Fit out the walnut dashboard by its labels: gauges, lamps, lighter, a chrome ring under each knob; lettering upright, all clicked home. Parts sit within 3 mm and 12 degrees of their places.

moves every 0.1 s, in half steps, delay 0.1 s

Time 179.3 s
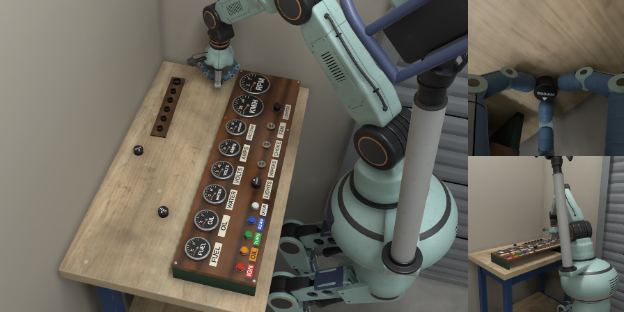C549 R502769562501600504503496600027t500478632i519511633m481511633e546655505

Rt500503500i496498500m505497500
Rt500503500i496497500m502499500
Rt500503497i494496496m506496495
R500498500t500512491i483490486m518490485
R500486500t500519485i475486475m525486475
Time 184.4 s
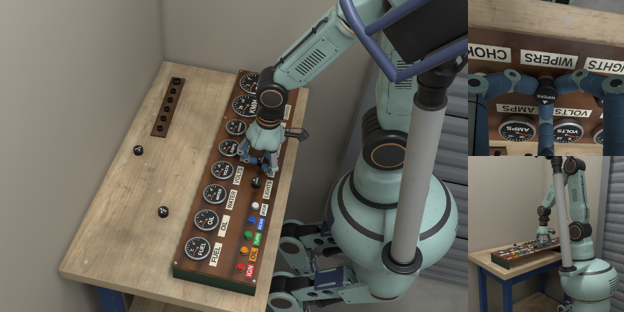C549 R529753466498600497442496418019t500482631i516509632m486508632e586623461

R496466501t500496500i504502500m496502500
R479464505500496500500t500490501i508504499m491505499
R455472510500490500500t500492501
R422490520502476502500
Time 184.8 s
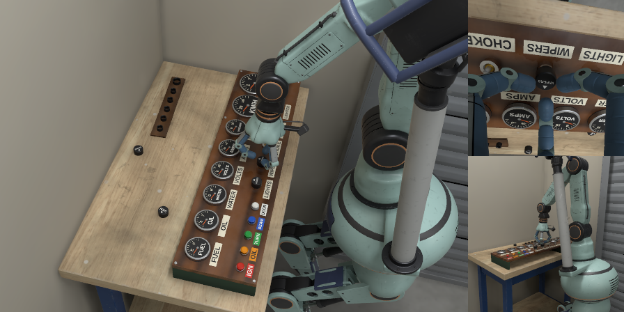C549 R528747466498600497443496418028t500477632i520511632m482510632e590622461

R398506527502462502500
R388518530502456502500
R386522530503452503500
R386526530505452503500
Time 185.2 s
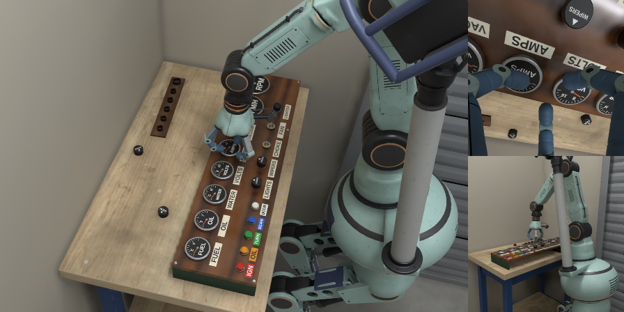C549 R507747472498600498465497406040t500471632i525514632m476514632e573626463

R388526530505452503500
R386528530503452503500
R388528530503452503500
R388528530503452505500
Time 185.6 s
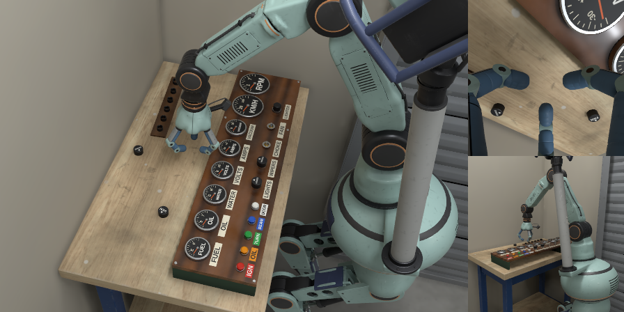C549 R483752478498600499501499400041t500471632i525514632m475514632e552636467

R385528528505452505500
R392528529505458503500
R405528526502466502500
R432524517502480502500
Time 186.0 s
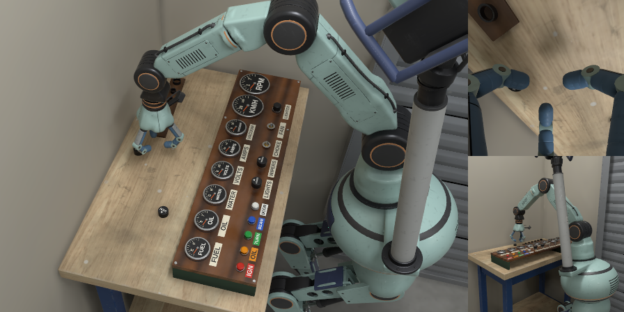C549 R458759485497600501536502407041t500471632i525514632m475514632e534650471

R458518512501492504500
R480510504
R494502501500500502500
R500500500
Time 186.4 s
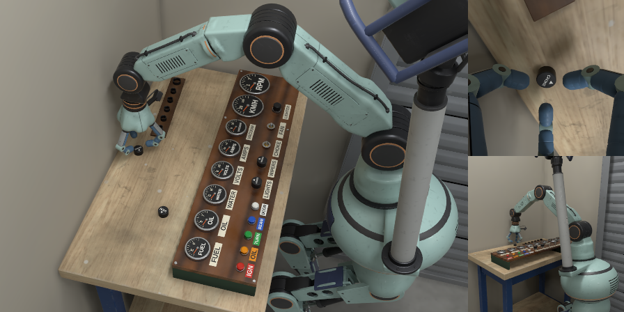C549 R448763488496600501544502410041t500471632i525514632m475514632e526659472

hold
R500504500t500506500i496498500m504498500
R500518500
R500532498m504498500
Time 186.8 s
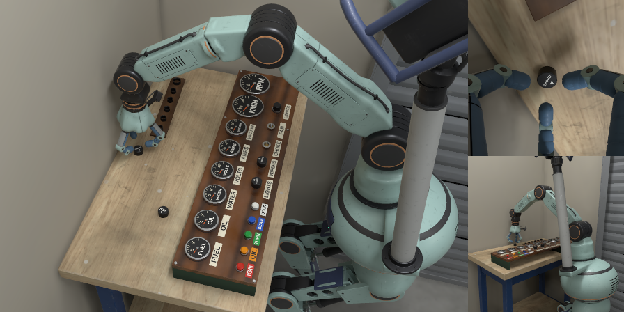C549 R448763488496600501544503410037t500474632i523514632m477513632e526659472

R500534498t500503500i496498500m504498500
R500524500t500502500i496498500m504498500
R500514500t500502500i496498500m504498500
R500504500t500503500i496497500m504498500
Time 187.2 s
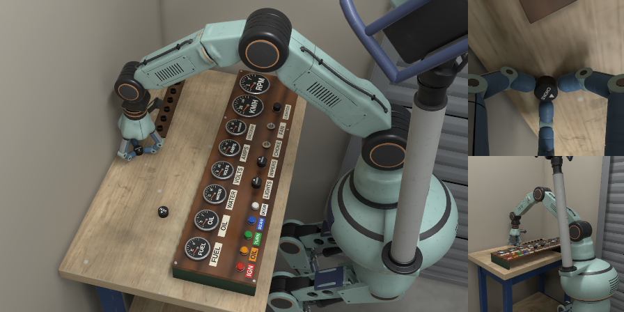C549 R448769487496600501544503410027t500478632i519511632m482511632e524662473

Rt500503500i496497500m504497500
Rt500504500i499499500m501499500
Rt500507495i489494492m511494492
R502498500t500515489i479488482m521488482
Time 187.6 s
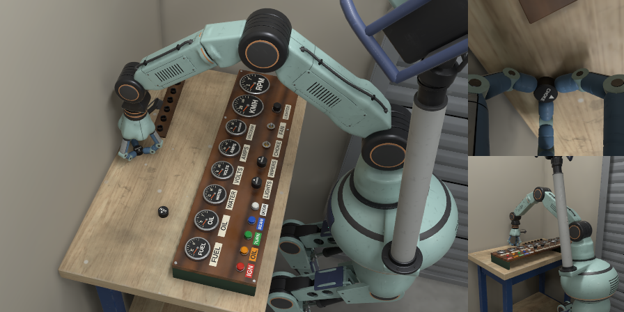C549 R448770487496600501544503410022t500481633i517510633m484510633e524662473

R506484501500502500500t500521483i473484472m528484472
R516470500500508500500i474485474m526484474
R545460498500530498500i473485474m526484475
R573454496498552498500
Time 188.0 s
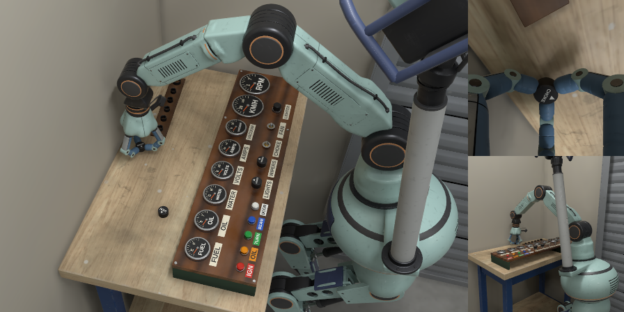C549 R451765487496600501539503408019t500482632i516509631m486509631e526659472

R589458496498568498500
R593466495497576497500
R593472495499580496500
R591476496499580496500
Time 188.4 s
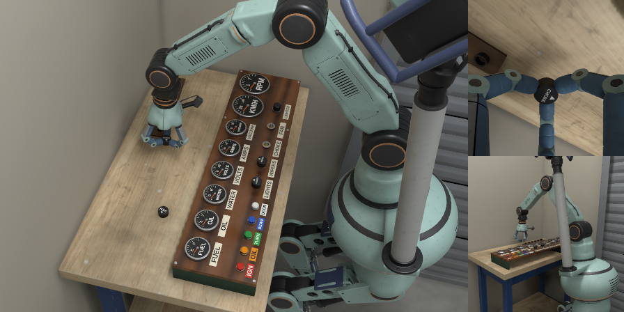C549 R470757486497600501488501401019t500482632i516509631m486510631e540645471

R593476495499580496500
R593476495500580498500
R593476495500580498500
R593476495499580496500
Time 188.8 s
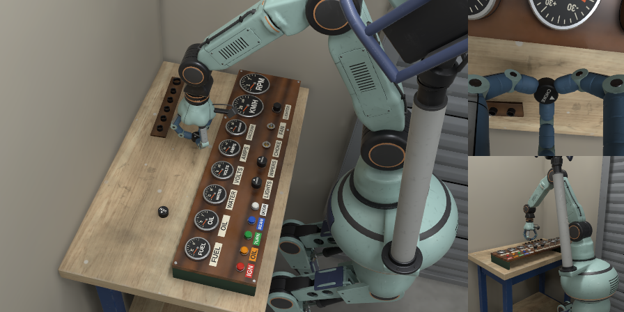C549 R490752485499600502434501425019t500482632i516509631m486510631e554634468

R594476497499578496500
R594478497502578498500
R591480496502578498500
R593480495502580498500
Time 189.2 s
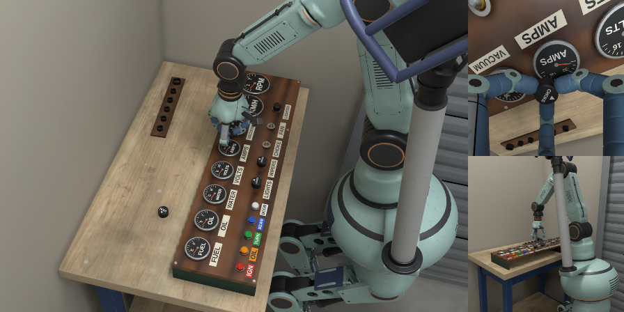C549 R510746484501600502403501475019t500482632i516509631m486510631e571626465

R595486495502576498500
R593494495502566498500
R569506497502542498500
R541516499500518498500
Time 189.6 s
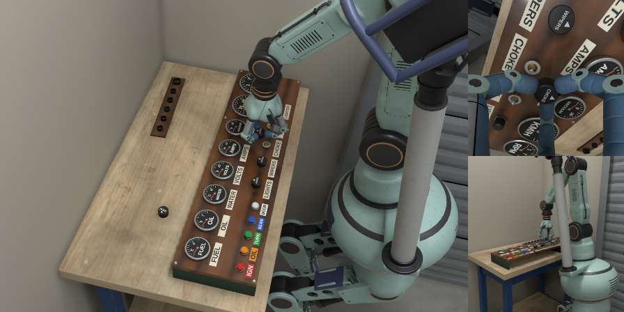C549 R530744483502600502404501527019t500482632i516509631m486510631e588622460

R518512500
R504504499500500498500
hold
R498500500
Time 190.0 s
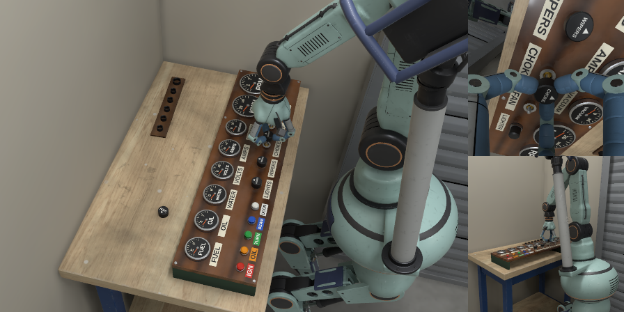C549 R534746483503600502405503531019t500482632i516509631m486510631e590622459

hold
hold
R500512500494502499500
R500522502490502500500
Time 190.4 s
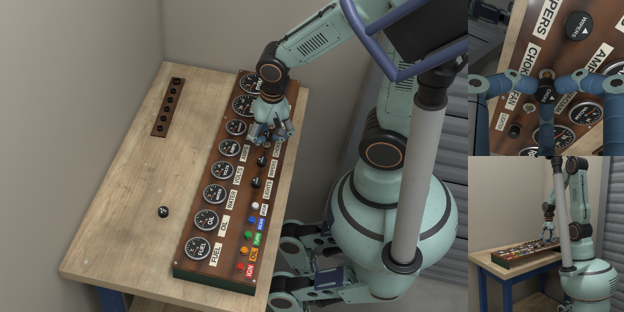C549 R534746483504600501405503531019t500482632i516509631m486510631e590622459

R498528502i472485473m525483476
R500528500
R500528498
R500526500
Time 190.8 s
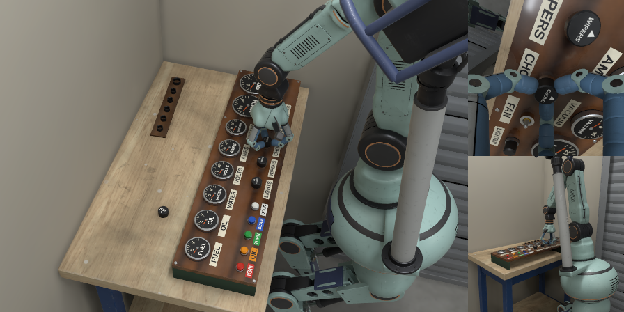C549 R534752483504600497405504532020t500482631i516510631m485509631e584623461

R500524500i474484474m526484475
hold
R502516500
R502510498
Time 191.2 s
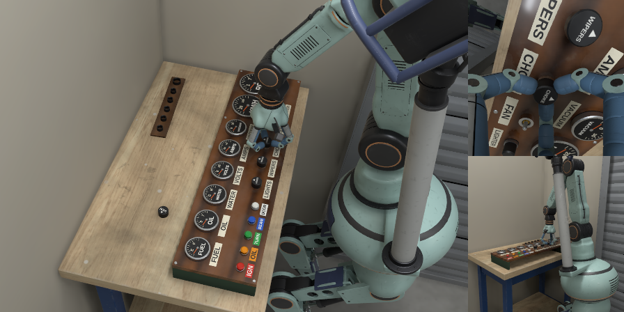C549 R534753483503600498405503532020t500481630i516509630m485509630e583623462

R502502498
R502498498
R502496498
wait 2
Rt500511493i484491489m515491489
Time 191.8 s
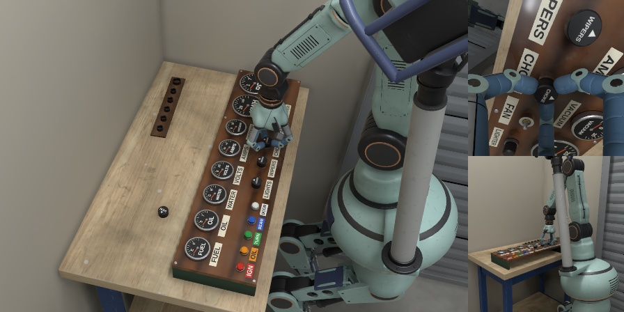C549 R534752483503600497405504532019t500482631i516509631m485509631e583623462

R500494498t500499500i499500500m501500500
R502480498t500498500i502501500m499501500
R497468497t500496500i504502500m497502500
R483462487498494500500t500491500i508504499m492504499
R461468474498484500500i507504501m492504501
